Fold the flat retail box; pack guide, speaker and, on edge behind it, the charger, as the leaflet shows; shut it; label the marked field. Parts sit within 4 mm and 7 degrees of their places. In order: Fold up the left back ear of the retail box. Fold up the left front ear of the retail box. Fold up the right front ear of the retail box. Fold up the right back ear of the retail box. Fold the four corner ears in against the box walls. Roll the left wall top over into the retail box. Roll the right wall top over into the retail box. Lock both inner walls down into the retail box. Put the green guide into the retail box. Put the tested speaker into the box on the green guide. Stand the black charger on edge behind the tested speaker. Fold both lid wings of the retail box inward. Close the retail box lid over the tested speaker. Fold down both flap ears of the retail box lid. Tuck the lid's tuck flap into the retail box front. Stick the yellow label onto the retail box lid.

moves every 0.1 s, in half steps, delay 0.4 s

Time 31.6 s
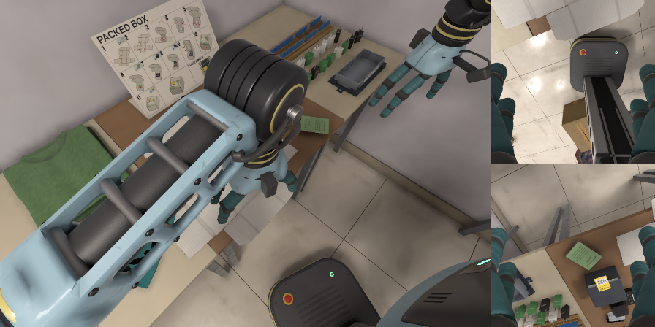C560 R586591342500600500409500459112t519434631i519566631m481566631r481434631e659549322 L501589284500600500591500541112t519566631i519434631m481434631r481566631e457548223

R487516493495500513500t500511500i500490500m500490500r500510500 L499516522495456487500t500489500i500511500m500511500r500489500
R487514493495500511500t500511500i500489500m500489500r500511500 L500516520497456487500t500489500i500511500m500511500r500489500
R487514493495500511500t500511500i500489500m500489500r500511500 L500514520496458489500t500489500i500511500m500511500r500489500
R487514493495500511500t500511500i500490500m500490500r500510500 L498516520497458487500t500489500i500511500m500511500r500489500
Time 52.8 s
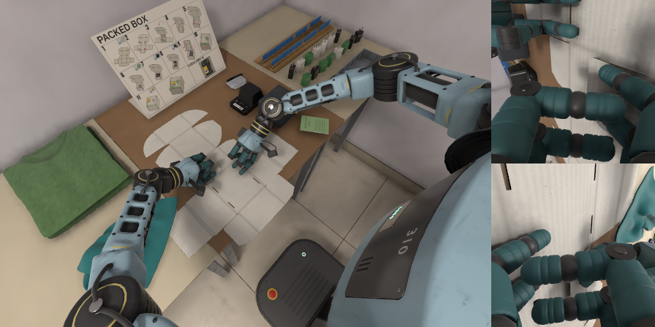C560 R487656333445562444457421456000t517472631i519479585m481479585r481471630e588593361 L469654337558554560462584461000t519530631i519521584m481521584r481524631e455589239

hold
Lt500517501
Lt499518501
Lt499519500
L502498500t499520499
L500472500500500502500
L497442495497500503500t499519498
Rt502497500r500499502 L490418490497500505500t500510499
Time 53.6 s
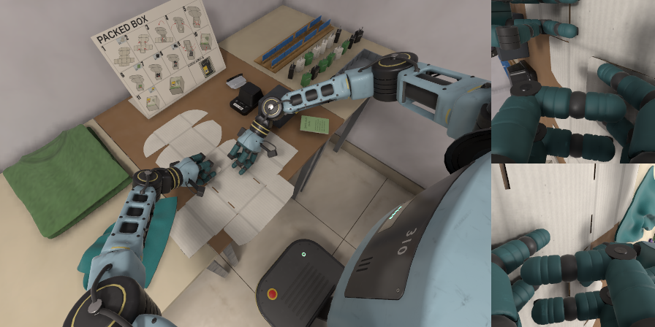C560 R487656333445562444457421456000t517472631i519479585m481479585r481471630e588593361 L469654337558554560462584461000t519529632i519521584m481521584r481524631e455589238

Rt503495500r500501502 L480410479495502505500t501492500
Rt503492500r500502502 L469422466492502508500t501485501
Rt503486501r500498502 L467444464492502508500t501486501
Rt501480502r500493502 L477470474t500491500
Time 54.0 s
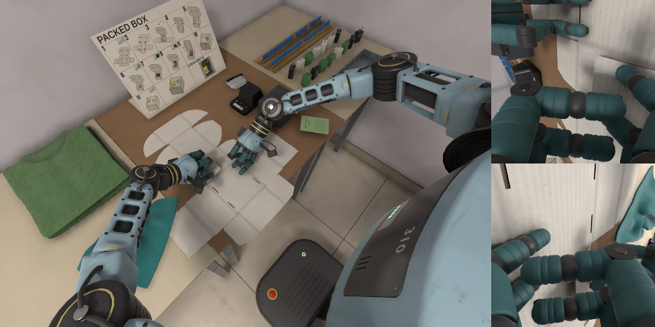C560 R487656334445562444457421456000t518473631i519479585m481479585r481471629e588593361 L468648336557556560461583460009t518547630i519521584m481521584r481524631e453586237

Rt500476502r500488502 L490488488498500502500
hold
hold
L502500500
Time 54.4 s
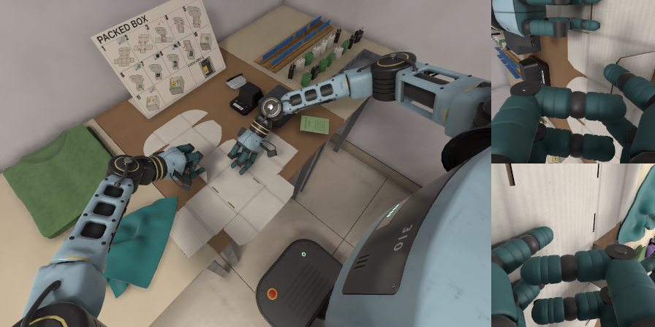C560 R487656334445562444457421456000t520474630i519479585m481479585r481475631e588593361 L463635331555561557457579456000t519532631i519521584m481521584r481524631e449574230

hold
R505508497t498497501r500496499 L510502482
R504498499t497495501r500494499 L525508444
R507486497t497493500r500493498 L539512408500500498500
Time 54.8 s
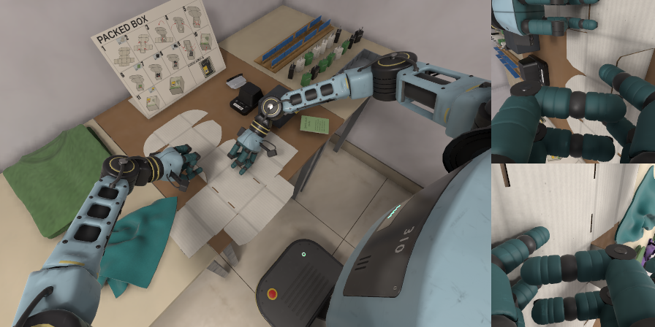C560 R487656334445562444457421456000t519472631i519479585m481479585r481473632e588593361 L462635330555561557457579456000t519530631i519521584m481521584r481524631e449574230

R510478490t498490500r500491499 L548514388502502498500
R518478482t500491500r500494500 L552514380503502497500
R526488475t502500500r500501501 L553514381
R531496472t502505500r500504501 L553514381
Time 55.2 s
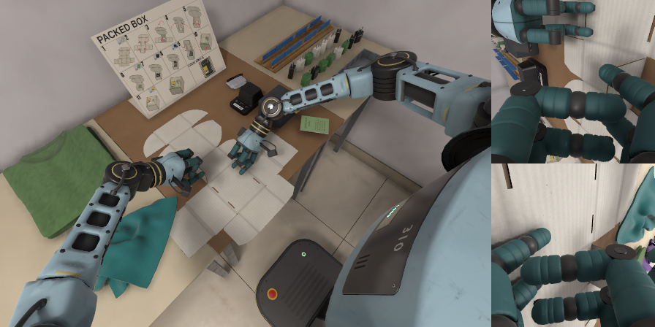C560 R487656334445562444457421456000t518472631i519479585m481479585r481472630e588593361 L465636325554562557457579456000t519530631i519521584m481521584r481524631e448573226

R533502471t501507500 L551516382500502498500
R534504469 L549524390
R532504468 L547540402
R532502468 L539560427498502502500
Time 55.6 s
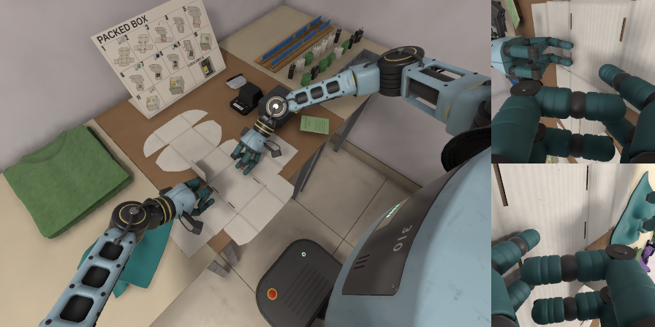C560 R490653331445562444457421456000t518464631i519479585m481479585r481466630e592590362 L473638305555560558458580457000t519530631i519521584m481521584r481524631e447572206

R534502469 L525580461493502503500e499514504
R528506474 L513582487493502505500
R518516486 L508562502
R508524494 L505534503
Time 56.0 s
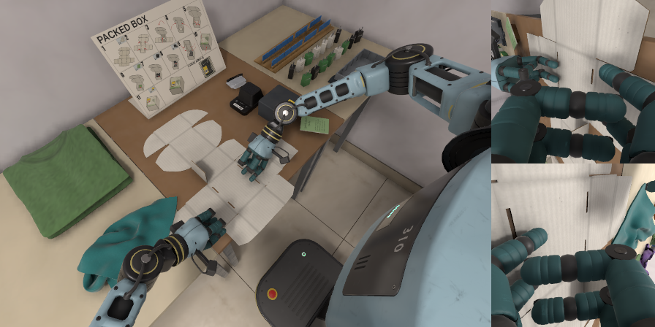C560 R496653325445562444457421456000t518470631i519479585m481479585r481469631e597589363 L482645285555560558458580457000t519530631i519521584m481521584r481524631e453573187

R503522497 L507514504
R502518498t501499500r500500501 L509506504t500503501
R501516496t501495501r500496502 L509504506502500498500t500506502
Rt501490502r500493502 L506502510505500497500t500507502
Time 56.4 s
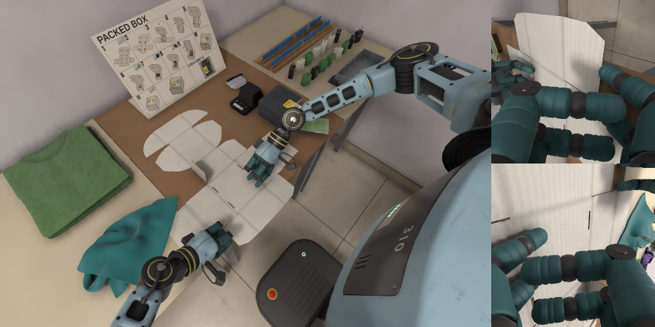C560 R500655322445562444457421456000t518470631i519479585m481479585r481469631e599589363 L484656283555562556456578456000t519529631i519521584m481521584r481524631e451576191

Rt501484502r500489502 L508500510505500495500t500508501
Rt502479502r500486501 L508498512508500492500t500508501
Rt502476501r500485501 L508492510510500490500t499507500
L508484510513502487500t499503499
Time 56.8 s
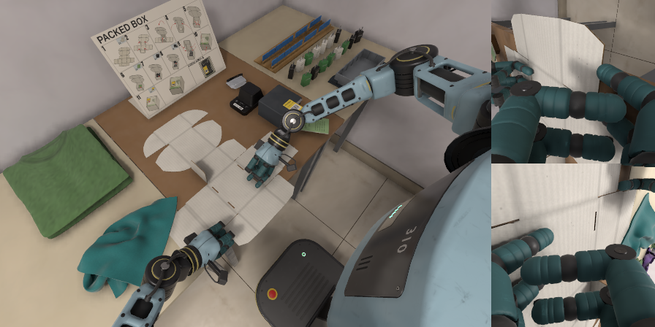C560 R500656322445562444457422455000t519476630i519479585m481479585r481476630e599590362 L485657284555562556457579456000t519529631i519521584m481521584r481525631e451577192

L508476510515502487500t499497498
L508468510515502487500t499491497
L510462512513502489500t500492498
L513462515510502490500t501494500
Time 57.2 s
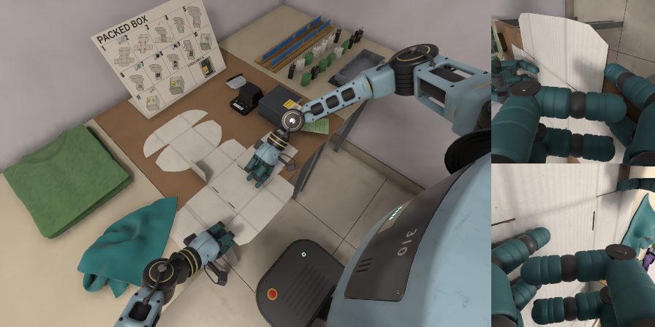C560 R500656322445562444457422455000t519472630i519479585m481479585r481472630e599590363 L485655284557557559460582459000t519536632i519521584m481521584r481530631e452579191

L516464520510502492500t501498502
L513480515505502495500t500501502
L502506502500502500500t500502501
L490532490495502505500t500505501
